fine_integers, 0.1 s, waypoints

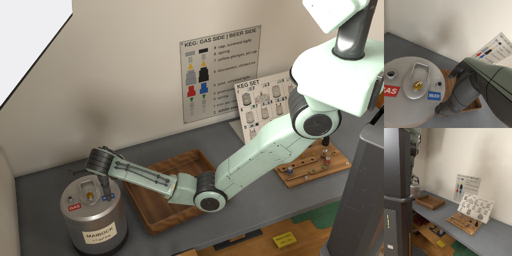R 641 263 1045, 1 1 -100, 63 -78 0, 60, tips 20 2 149, 20 109 150, 8 53 90, -13 48 80. Base. Camera -234 819 2115, 51 -58 -64, -76 -64 -3
64093,26342,104534,-29561,-10520,-108,6027,2000,170,14905,1959,10945,15011,757,5268,8955,-1332,4848,7986,0,0,0

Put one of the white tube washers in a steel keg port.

59132,17738,102531,-29484,-10762,67,3798,2058,1746,13791,2116,9287,13530,758,5267,8944,-1329,4849,7997,61,0,1
